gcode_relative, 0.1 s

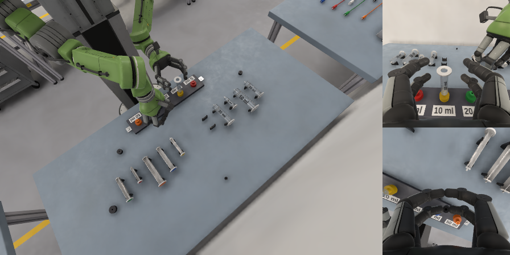R 496 -15 79, 8 4 -100, 50 -87 1, 0, tips 18 -9 130, 18 4 130, -18 12 130, -18 -14 130. L 418 123 112, 99 0 -16, 1 -100 1, 65, tips 19 40 147, 18 -41 146, -18 -41 146, -18 40 146. Base. Camera 820 -66 675, -33 18 -93, 61 79 -7

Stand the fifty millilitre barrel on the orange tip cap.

T1 G91 G1 X-0.3 Y-0.5 Z0.2 A0.0 B0.0 C0.0 S0.3
T2 G91 G1 X11.7 Y-0.2 Z3.7 A-0.2 B2.1 C0.2 S65.0
